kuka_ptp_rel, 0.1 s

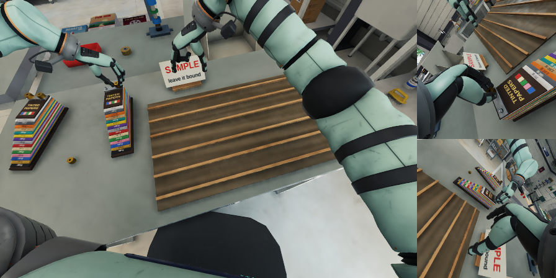R joints 98 11 -39 54 -124 103 107, 544 133 152, 0 0 -100, -16 99 0, 50, tips 13 -3 104, 12 82 105, 5 36 62. L joints 88 94 -81 89 -65 69 101, 528 386 93, 0 1 -100, -48 88 1, 10, tips 14 -27 104, 20 -49 105, 5 -50 105. Torso joints 176. Base. Head 9 49. Camera 177 14 424, 48 10 -87, 15 -99 -3

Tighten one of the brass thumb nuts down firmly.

R: GRIP(49.7)
L: PTP_REL {A1 1.02, A2 -3.91, A3 -0.69, A4 -6.04, A5 -2.76, A6 10.66, A7 -14.56}
L: GRIP(0.0)
L: SET_middle({middle_x 0.1, middle_y 1.0, middle_z 0.2})
